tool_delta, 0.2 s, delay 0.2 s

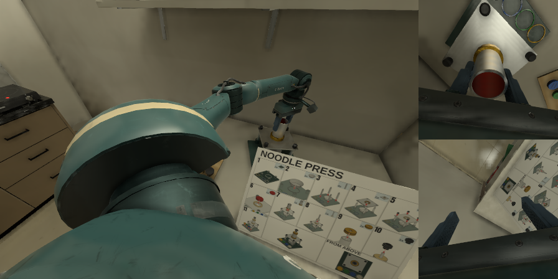R 382 230 -16, 0 100 0, -40 0 92, 110. L 321 412 551, 0 100 1, -92 0 -39, 49. Base. Head 66 42. Camera 590, 0 66 75, 100 0 0

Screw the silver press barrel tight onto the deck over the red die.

R500500500 L501500500500500534490 B500500500
